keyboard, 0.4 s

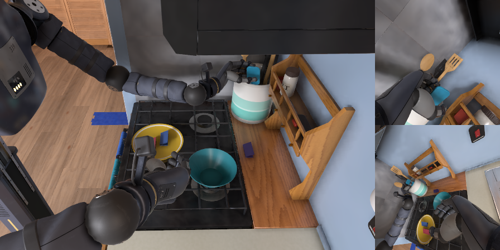R -52 432 388, -25 33 91, 91 40 10, 32, tips 15 23 125, 21 70 125, 4 70 125, -12 71 122, -28 73 109. L 221 479 811, 100 7 -1, -3 20 -98, 46, tips 15 -17 124, 21 -77 125, 4 -77 125, -12 -78 122, -27 -80 109. Camera 711, 0 66 75, 100 0 0

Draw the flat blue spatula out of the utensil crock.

L> d3 r1 x1 thumb 0 -2 0 index 0 3 0 middle 0 2 0 ring 0 2 0 little 0 3 0
